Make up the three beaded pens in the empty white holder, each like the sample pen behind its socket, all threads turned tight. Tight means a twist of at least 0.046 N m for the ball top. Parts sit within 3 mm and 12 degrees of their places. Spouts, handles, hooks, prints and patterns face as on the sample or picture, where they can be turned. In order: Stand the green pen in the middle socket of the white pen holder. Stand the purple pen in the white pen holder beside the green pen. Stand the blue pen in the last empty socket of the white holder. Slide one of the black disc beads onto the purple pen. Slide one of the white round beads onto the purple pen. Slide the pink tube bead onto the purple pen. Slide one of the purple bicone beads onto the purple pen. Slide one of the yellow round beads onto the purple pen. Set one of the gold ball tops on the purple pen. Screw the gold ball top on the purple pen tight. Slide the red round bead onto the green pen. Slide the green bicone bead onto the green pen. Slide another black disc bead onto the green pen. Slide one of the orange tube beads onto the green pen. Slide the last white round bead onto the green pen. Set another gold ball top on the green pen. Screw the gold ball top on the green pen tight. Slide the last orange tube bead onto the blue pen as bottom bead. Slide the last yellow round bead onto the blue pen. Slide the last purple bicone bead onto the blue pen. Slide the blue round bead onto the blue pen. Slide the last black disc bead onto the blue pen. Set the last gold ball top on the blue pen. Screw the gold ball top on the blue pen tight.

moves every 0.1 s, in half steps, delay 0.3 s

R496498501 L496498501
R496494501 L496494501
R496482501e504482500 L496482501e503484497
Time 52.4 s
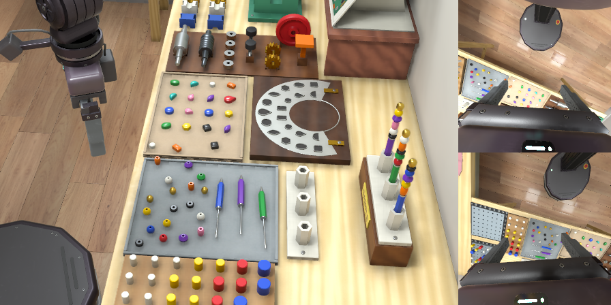C544 R453660426500600500469500595110e382579398 L425655511500600500469500595110e378563573

R496466501e504466499 L496466501e504466499
R496454501e503456501 L496456501e501458497
R496446501e501454504 L496448501e497458497
R498450501e503458503 L499452503e499458498
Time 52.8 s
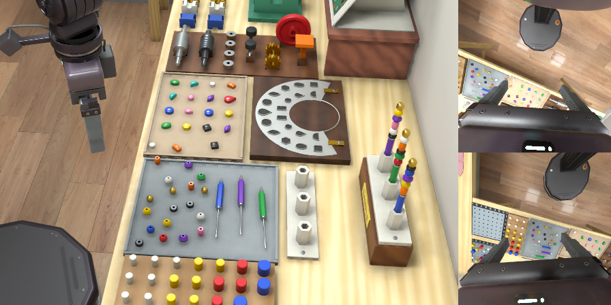C544 R453656426500600500469500595110e382575398 L425651511500600500469500595110e378559573

R498458501e504460500 L499458503e501460497
R499462503e504460500 L498462501e503462497
R498460501e504460500 L496460501e503462497
R496460501e502460499 L496460501e504460499
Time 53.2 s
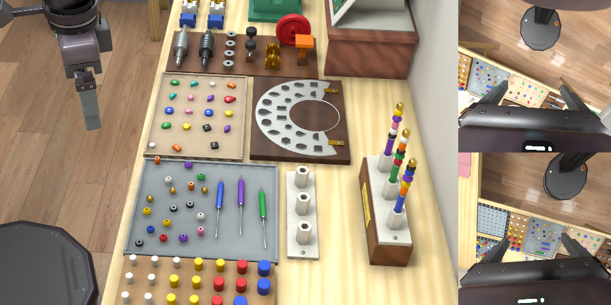C544 R453645426500600500469500595110e382565398 L425641511500600500469500595110e377549573

R494466502e505462496 L496468501e507462497
R496482501e507474495 L496482501e509474496
L496496501
hold
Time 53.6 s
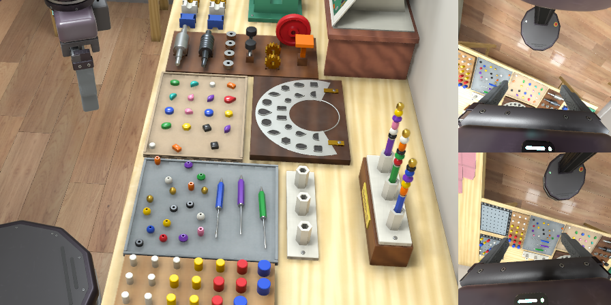C544 R453637426500600500469500595110e382556398 L425632511500600500469500595110e378541573

R497496503
hold
hold
B503500506
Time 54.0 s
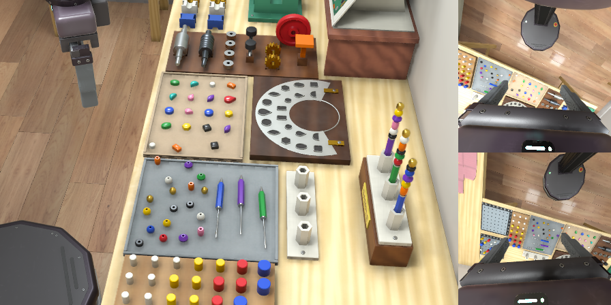C544 R453637426500600500469500595110e383555398 L425632511500600500469500595110e378540573

B509499521
B516499537
B520499543
B518499537
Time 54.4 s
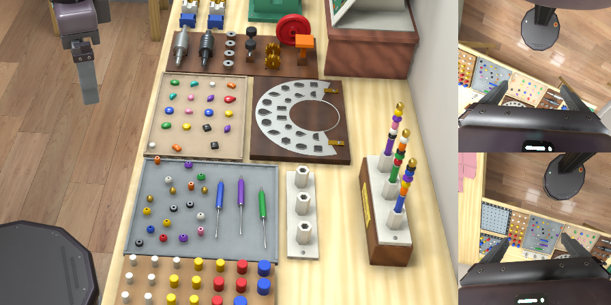C544 R457636430500600501465500594110e387555399 L426632515500600501465500594110e378539574

B510499522
hold
hold
hold
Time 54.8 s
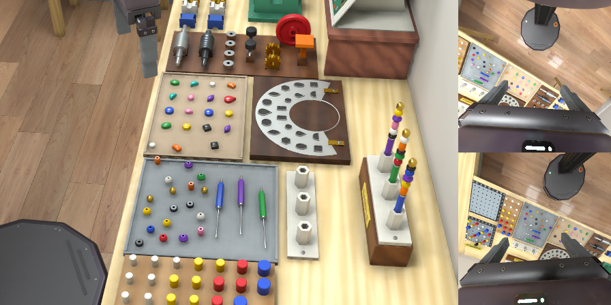C544 R472637444499600500457500590110e405555406 L433633525499600500457500590110e377540579

R496498499
hold
hold
hold
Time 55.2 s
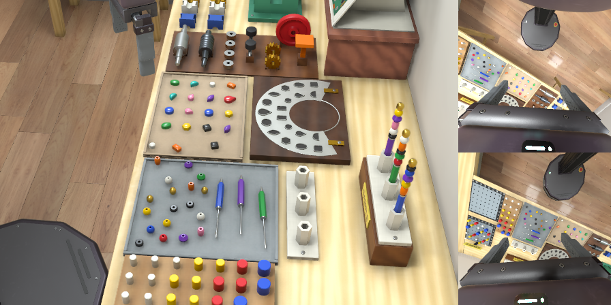C544 R468636441500600501457500590110e403555405 L429631522500600501457500590110e376539579

hold
hold
R491496498 L491498498
hold
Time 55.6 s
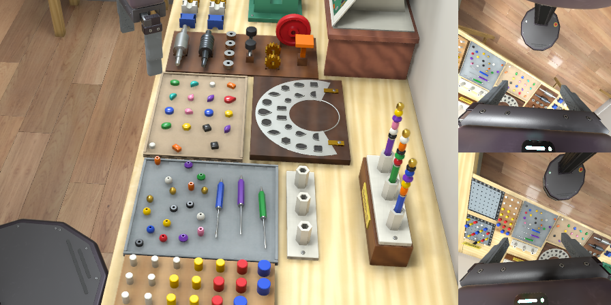C544 R471637443499600500457500590110e404555406 L432632524499600500457500590110e377540579

R504500501502500500500
R508500498506498499500
R510500491510498498500
R511500485514496499500e499524478
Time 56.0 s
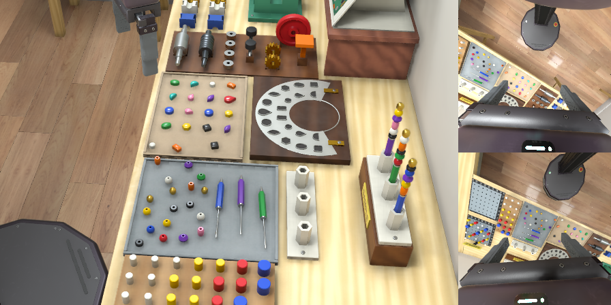C544 R470636442500600501457499590110e404555405 L431632524500600500457500590110e377540579

R514502482518496496500e500532473
R520506479519494495500e499538469
R523510474523492495500e501544469
R527518473525490492500e501548469
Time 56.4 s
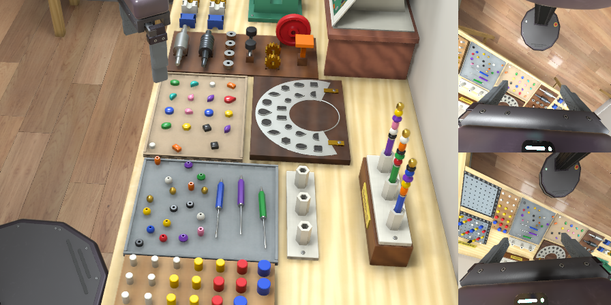C544 R474637439502599514454489588110e403560401 L431632524500600500457500590110e377539579

R527524473525490492500e503554469
R527532473524488490500e509560469
R529540475524484490500e514564470
R529550477524482488500e519566475
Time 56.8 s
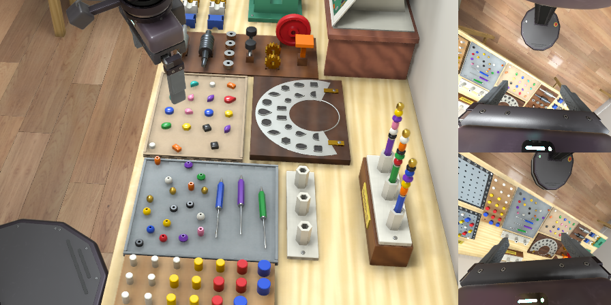C544 R481642432505594533446475580110e403571394 L431632524500600500457500590110e377540579

R528558481524482486500e524570480
R528564487520480487500e529570483
R525568494517476486500e539562493
R525570502515474484500e540558497
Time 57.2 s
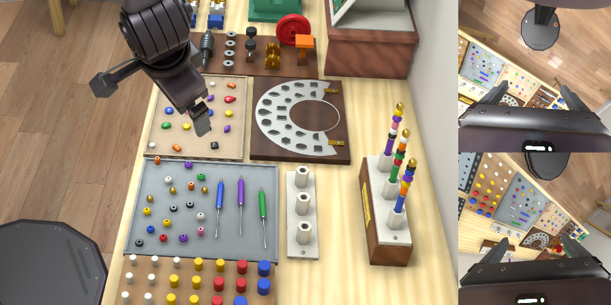C544 R487653428507587549435467568110e406586388 L431632524500600500457500590110e377540579

R526572506510474483500e546558504
R525570509507472484500e551548507
R522566507502470483500e552538512
R522560507500470482500e551532515
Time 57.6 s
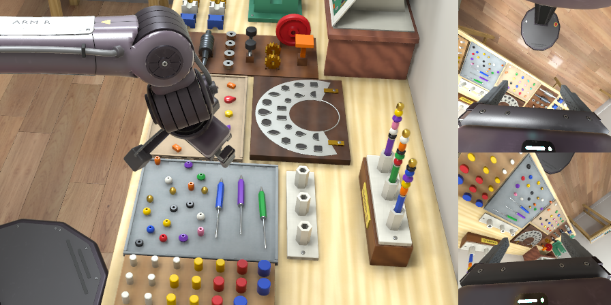C544 R494669427505579561419468550110e415600387 L431632524500600500457500590110e376539579

R524552507498472482500e550524519
R523544503496472482500e552518521
R522536499494474483500
R521528495492476483500
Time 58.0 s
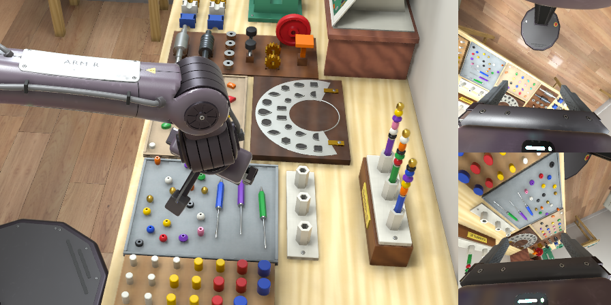C544 R501684429501578562406480526110e425607390 L431632524500600500457500590110e376540579

R519522492491476486500
R518514490491480488500
R516510490491484488500e528496514
R512506491491486490500e522492513
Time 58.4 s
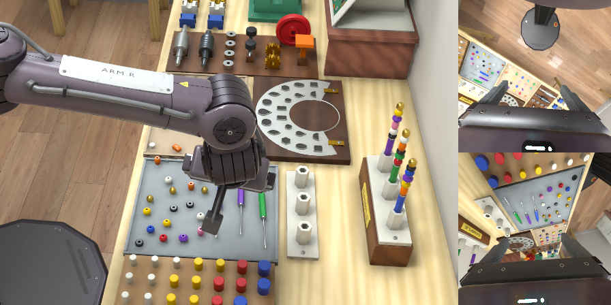C544 R506690428499581558401491510110e434608394 L431632524500600500457500590110e376540579

R511500493494490493500e519494512
R505498495497494495500
R501496498497496497500
hold
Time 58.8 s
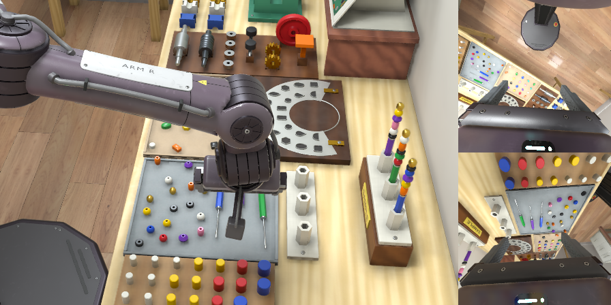C544 R509692425499585553400499500110e438607397 L431632524500600500457500590110e377539579

hold
hold
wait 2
R495496503
hold
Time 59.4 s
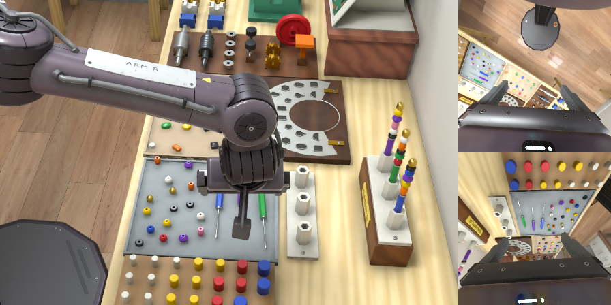C544 R510692425499585552400500498110e439607397 L431632524500600500457500590110e376539579

R494496501
hold
hold
R503510512500500500460
R507526523500500500460
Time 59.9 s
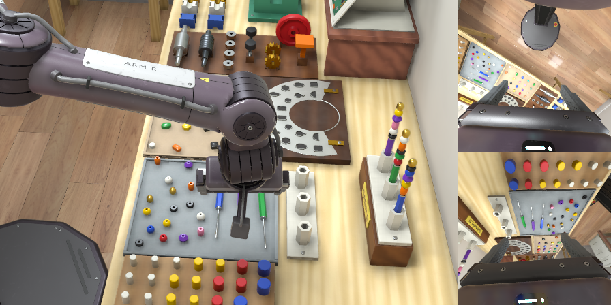C544 R510692425499585552400500498110e438607397 L431632524500600500457500590110e376539579

R514546536500500500460
R522562548500500500460
R523572554500500500460
R525572556500500498460
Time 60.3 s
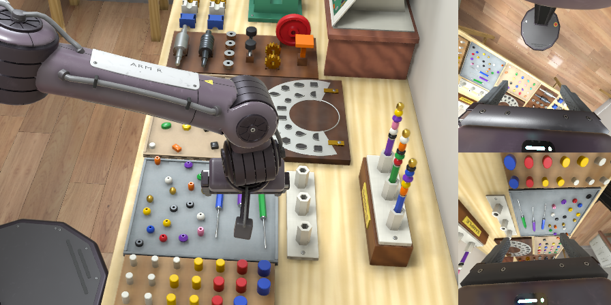C544 R512698429499585552400500498090e442608399 L431632524500600500457500590110e376539579

R525570556500500498460
R522566552
R515550540
R510532524e521518530
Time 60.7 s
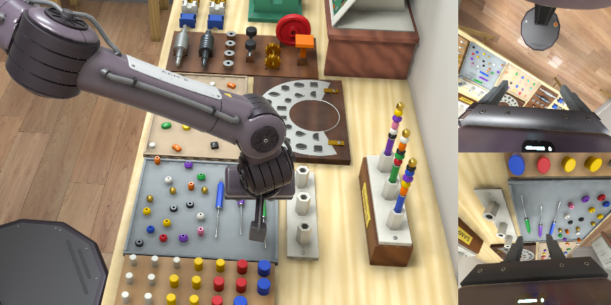C544 R519717443498585552400499497025e451614408 L431632524500600500457500590110e376539579

R503514512
hold
hold
hold
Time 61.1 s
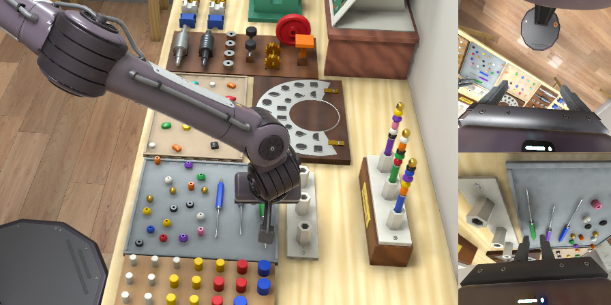C544 R521723448498585552400500497021e456618414 L431632524500600500457500590110e376539579

R498498500
hold
hold
hold
R498512500
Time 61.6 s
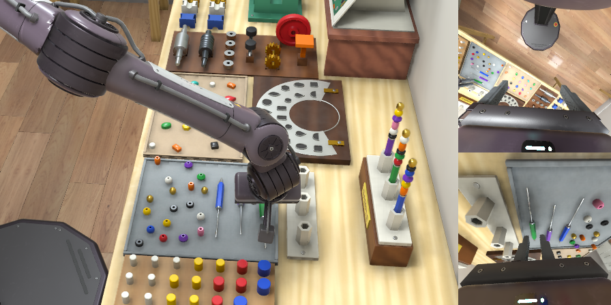C544 R521723448499585552400500497021e456618414 L431632524500600500457500590110e376539579

R498526500
R499530502
R500526500500502500500
R498516500
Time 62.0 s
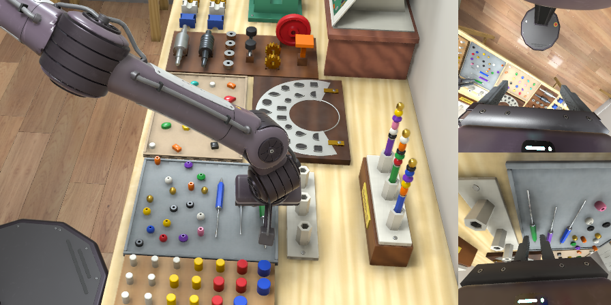C544 R521726448499585552400500497021e457620416 L431632524500600500457500590110e376539579

hold
hold
R498496500500500500487
hold
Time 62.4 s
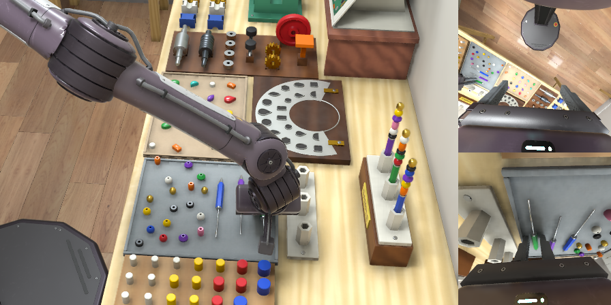C544 R522731448499585552400500498021e457623418 L431632524500600500457500590110e376539579

hold
hold
hold
hold
